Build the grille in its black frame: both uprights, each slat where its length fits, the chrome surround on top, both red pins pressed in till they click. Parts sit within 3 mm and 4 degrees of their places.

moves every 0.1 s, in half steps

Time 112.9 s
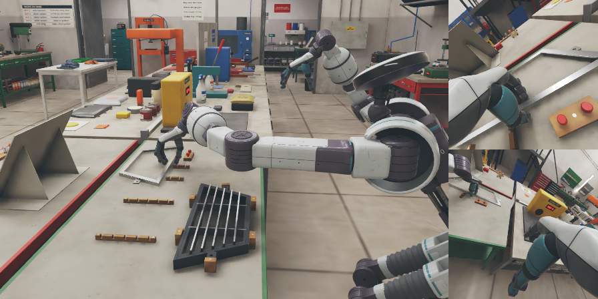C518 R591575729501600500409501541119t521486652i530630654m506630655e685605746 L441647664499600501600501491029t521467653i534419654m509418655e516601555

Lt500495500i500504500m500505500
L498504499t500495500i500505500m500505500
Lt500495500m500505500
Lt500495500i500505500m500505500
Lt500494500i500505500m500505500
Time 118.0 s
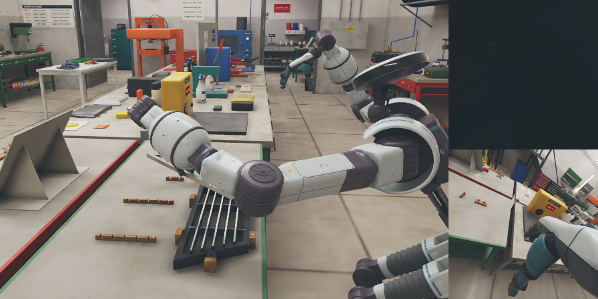C518 R591575729501600500409501541119t521486652i530630654m506630655e685605746 L469619559504600503420505440010t522457653i533427655m510427655e524602481

L514500447499538497500e510432478
L513498448499534497500e514412476
Re503496499 L513498451499532497500e517404478
Re503496499 L513498451499532497500e519402486
L513500451502534497500e523398491
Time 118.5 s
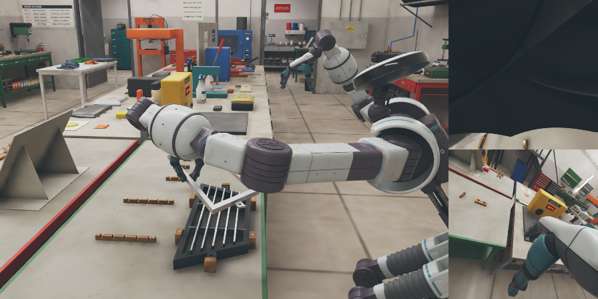C518 R591575729501600500409501541119t521486652i530630654m506630655e686605746 L473620546507600502406507467010t522457653i533427655m510427655e528582476

L512498450502534497500e521398502
L513498448501534498500e522400507
L514498447499536497500e525404512
L515512445499536497500e519428511
L513534448499534497500e513464502
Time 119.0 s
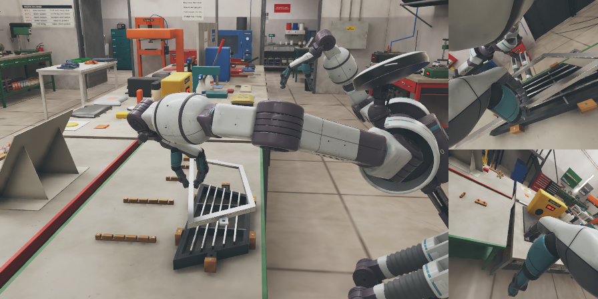C518 R591575730501600500409501541119t521486652i530630654m506630655e686605746 L476620533509600502400509497010t522457653i533427655m510427655e534559476

L509550465498524499500e501508491
L504550483e492530490
L501538496e494530491
L500520500498500499500e495520497
Le496512499
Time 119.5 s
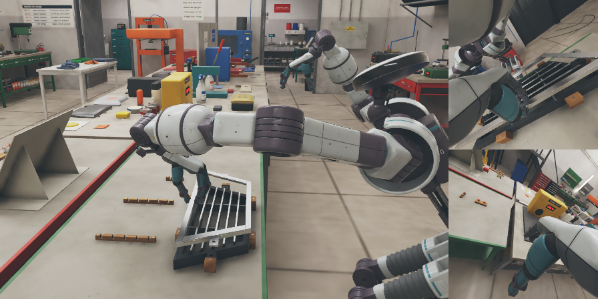C518 R591575729501600500409501541119t521486652i530630654m506630655e685605746 L477630528509600500401509508010t522457653i533427655m510427655e534563474

hold
hold
hold
L500500500
hold
hold
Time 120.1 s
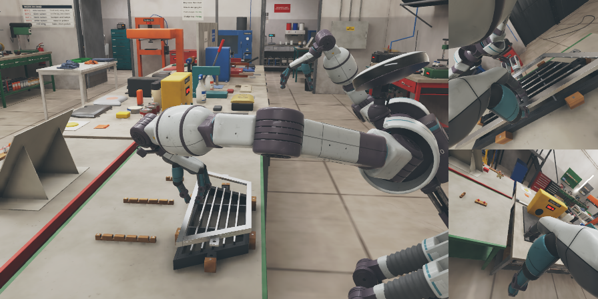C518 R591575729501600500409501541119t521486652i530630654m506630655e686605746 L477630528509600500401509508010t522457653i533427655m510427655e534563473

L498512499499502497500
L495524497498504496500
L492528497
L494522498t503473490i498516494m497518490
L497514498
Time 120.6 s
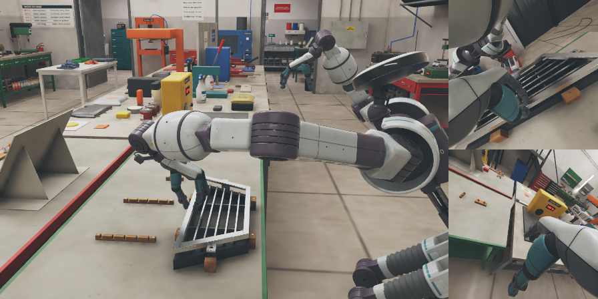C518 R591575729501600500409501541119t521486652i530630654m506630655e686605746 L476636528511599499401511510010t521457653i534427655m508427655e532566475

Le501510496
L500502500m500517491
L500500500500500500500
hold
hold
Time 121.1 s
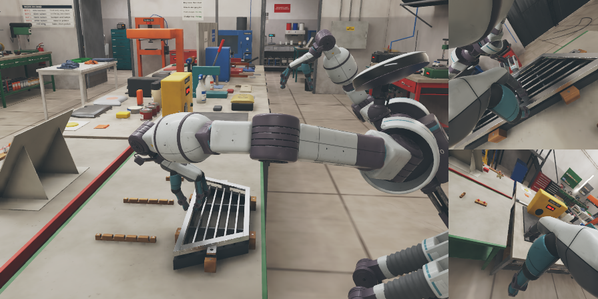C518 R591575729501600500409501541119t521486652i530630654m506630655e686605746 L476636527511599499401511509010t521457653i534427655m508427654e532567474

L502498501
hold
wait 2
L500500500499500502500
L500500500498502503500e502508494
L503502499498502503500e502514489
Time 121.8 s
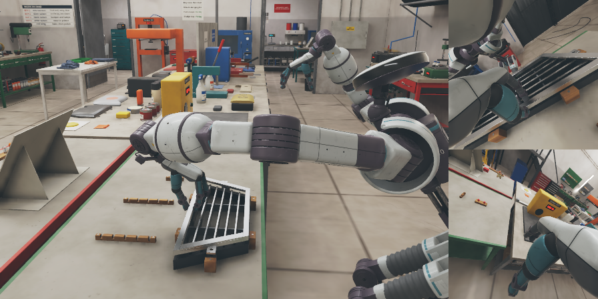C518 R591575729501600500409501541119t521486652i530630654m506630655e686605746 L476636528509600498401509510010t522457653i534427655m508427654e532568474

L503506499e501516491
L501506498501500503500e501512491
L501504498501500503500
L503500499501500503500
L506500502501500503500
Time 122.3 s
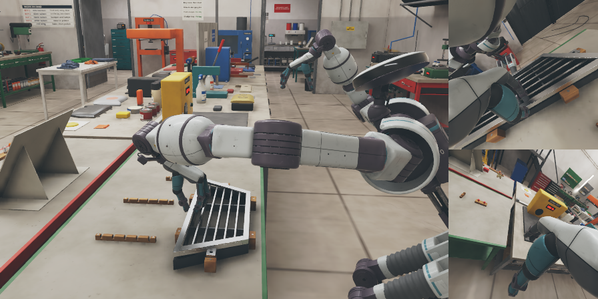C518 R591575729501600500409501541119t521486652i530630654m506630655e686605746 L476638527506600498401506510010t522457653i534427655m508427654e533570472

L506500502
L506500499
L504502498499500497500
L503504499
L501504498499500494500
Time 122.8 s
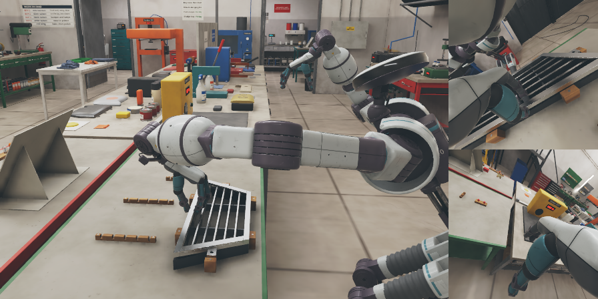C518 R591575730501600500409501541119t521486652i530630654m506630655e686605746 L477638528506600498401506510010t521458653i534428655m508428654e533570471

L500506500499500494500
L500506500499500494500
L498506499499500494500
L498506499t502473490m499516492
L497506501501500496500
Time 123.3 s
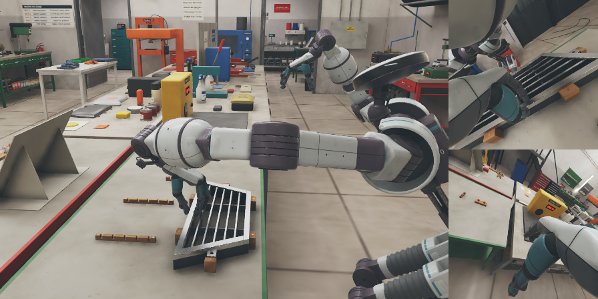C518 R591575729501600500409501541119t521486652i530630654m506630655e686605746 L476640527509600497401510510010t521458653i534427655m508428654e532571473

L499504502
hold
hold
hold
L500500500
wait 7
Lt501481494i498511496m500512495
L498502499t500494499i499503499m500504499
L498504499t500501500i500499500m499500500
Lm499500500
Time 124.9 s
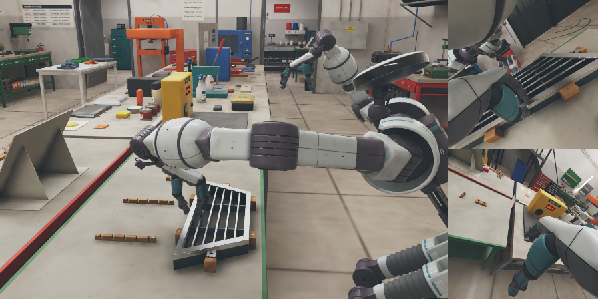C518 R591575729501600500409501541119t521486652i530630654m506630655e686605746 L476640528510599498401510510012t521459653i534426655m508427655e531572473

Lt500501500m500499500
Li500499500m500499500
Lt500503500i500497500m500497499
Lt500505500i500494500m501494499
Li500496499m501494499
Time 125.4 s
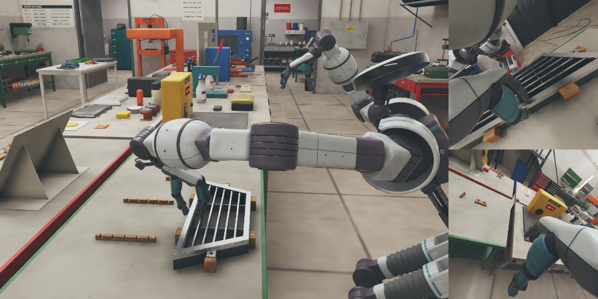C518 R591575729501600500409501541119t521486652i530630654m506630655e686605746 L476640527511599498401511510019t521462653i534423655m508424654e531572473

Lt501501500i500498500m502494500
Lm502495501
L500500500m501495501e501492503
Lm501496502
L500496500
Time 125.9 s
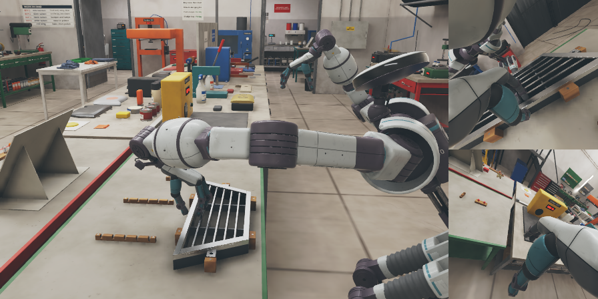C518 R591575729501600500409501541119t521486652i530630654m506630655e686605746 L476640528511599498401511510023t522464653i534420655m510420653e531571474

L500488500e502486504
L500466500e509460508
L500446500m499500501e510440517
L502440501m499503500e512438518
L503454502e509452516
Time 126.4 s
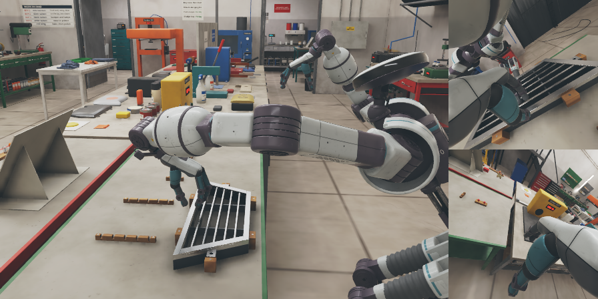C518 R591575729501600500409501541119t521486652i530630654m506630655e685605746 L476631527510599498401511510024t522464653i534420655m509418655e533561476

L502482501e503482507
L498506499e499506497
L499514497
hold
hold
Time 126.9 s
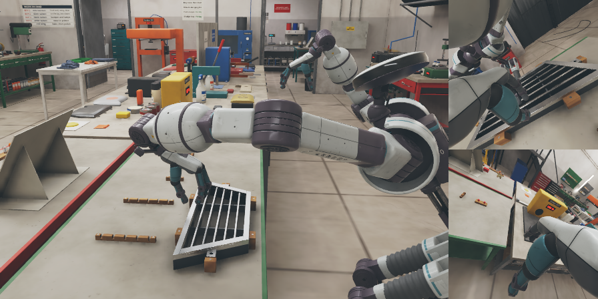C518 R591575729501600500409501541119t521486652i530630654m506630655e685605746 L476630527511599497401511510023t522464653i534420655m509420655e533560477

hold
hold
Lt500502500i500497500m500501499
Lt499513502i498484503m499512490
Lt500530503i496469503m498523469
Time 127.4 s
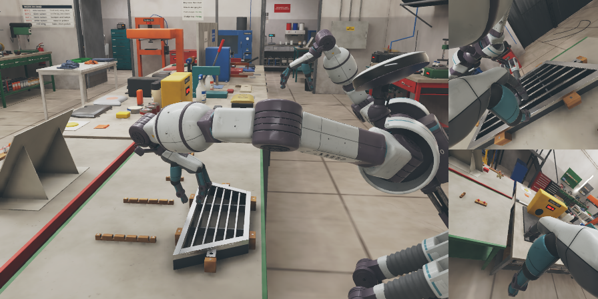C518 R591575729501600500409501541119t521486652i530630654m506630655e686605746 L476630527511599497401511510027t521467654i534415656m509424652e533560477

Lt500542499i492462499m499522452
Lt501533497i490467495m500511458
Lt500522496m501501473
Li495492497m501500487
Li498498499m501500493
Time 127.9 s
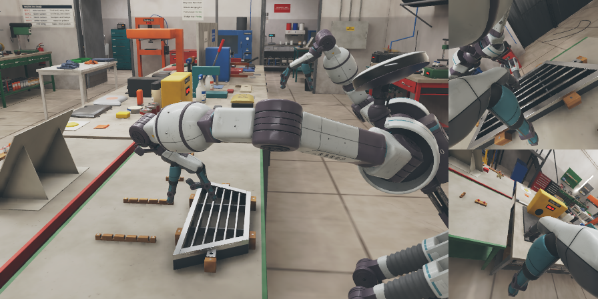C518 R591575729501600500409501541119t521486652i530630654m506630655e686605746 L476630527511599497401511510084t521513652i522371653m508445596e533560477

hold
hold
hold
hold
hold
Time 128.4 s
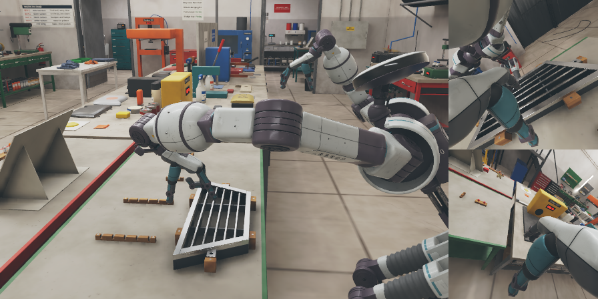C518 R591575729501600500409501541119t521486652i530630654m506630655e686605746 L476630527511599497401511510085t521513652i521371653m509445593e533560477

L498486506500498500500t500492502i500510502
L498474513499492502500t500488502i500513502e502484508
L497476534499482502500t500486501i500514501e496498509
L496490553499470502500t500488500i500511500e491518506
L493502565499464502500t500490500i500510500e483542503
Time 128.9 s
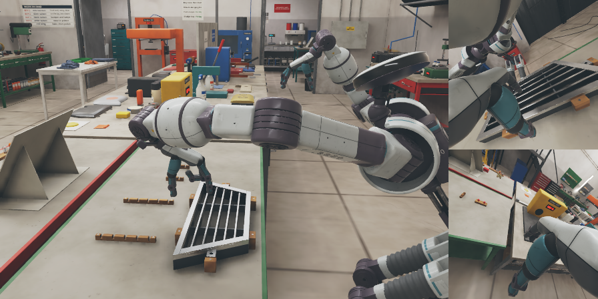C518 R591575730501600500409501541119t521486652i530630654m506630655e686605746 L476626534510600498400510499062t521498653i522387654m509445593e532560478

L492502569501460503500t500491500i500510500e486540500
L494502570501460503500t500490500i500511500e486542500
L495500572501458503500t500490500i500511500e487544498
L494500573501458503500t500490500i500511500e487540501
L493500572501458503500t500490500i500511500e492520504
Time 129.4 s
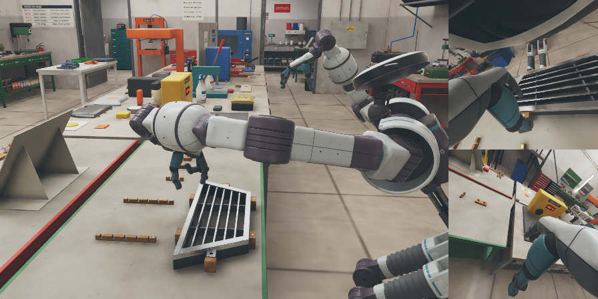C518 R591575729501600500409501541119t521486652i530630654m506630655e686605746 L474626552508600499407507464038t521483653i522404655m509445593e529570479

L493500572501460503500t500491500i501511500e496508507
L493500572499460504500t500491500i501511500e496516502
L494500573501460506500t500490500i500505500
L493502572502458504500t500494500i500501500e497518498
L493500572502458504500t501494499i501508499m500500499e496518499
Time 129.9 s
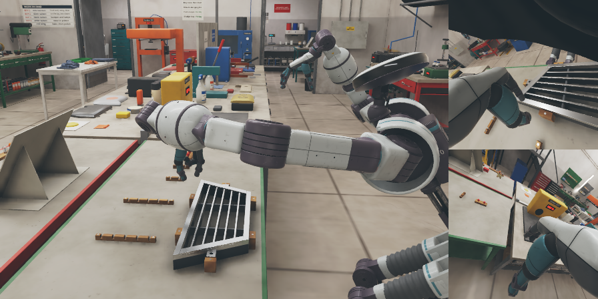C518 R591575729501600500409501541119t521486652i530630654m506630655e685605746 L472626570505600500425503434018t521470654i523416655m509445593e527573481

L493500572501458503500t500499500i500501500m499500500e495512504
L494500573501460503500t500497500i500501500e498498506
L494500573501460506500t501493499i501505499m500500499e501488506
L494500573501460506500t501484496i502515496m501501496e500488507
L494500573501458506500t500499500i500499500m500500501e499488509
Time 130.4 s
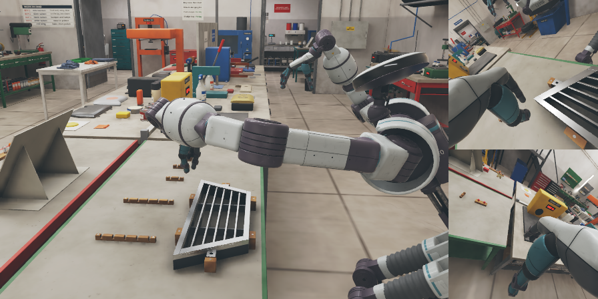C518 R591575730501600500409501541119t521486652i530630654m506630655e685606746 L470626588502600500452501412004t522460652i524426653m509446591e526572484

L493498572502458504500t499505501i499493502m500500502e498482513
L494502573501460503500e499476519
L494500573501460503500
L495500576499460504500
L493500572501458506500e494490523
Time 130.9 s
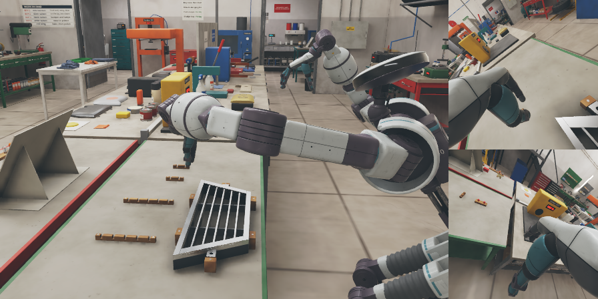C518 R591575730501600500409501541119t521486652i530630654m506630655e685605746 L469626606501600499486499401012t521465653i523419655m509446593e525566490

L494500573502458504500
L493502572503458502500
L493498575501460503500
L494500573501460503500e495474547
L495500576501460503500e497476548
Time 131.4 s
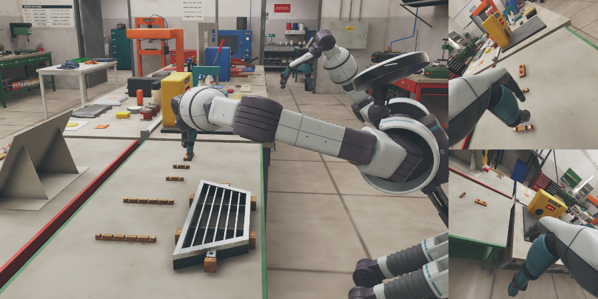C518 R591575729501600500409501541119t521486652i530630654m506630655e685605746 L467626625500600499521499402012t521465653i523419655m509446593e523561501

L494502573502460504500e493484553
L493500575502460504500e491492557
L493500572501458503500e492494559
L493500575501458503500e497482570
L493500575501460503500e497486573
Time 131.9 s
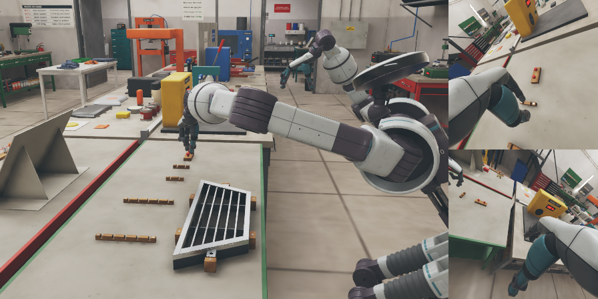C518 R591575729501600500409501541119t521486652i530630654m506630655e685605746 L465626643500600499554500416012t521465653i523419655m509446593e522558516

L495500576501460503500e499488577
L493500575501458503500e504482584
L494502573501458503500e510474593
L493500575501460503500e515474597
L493498575501460503500e516482602
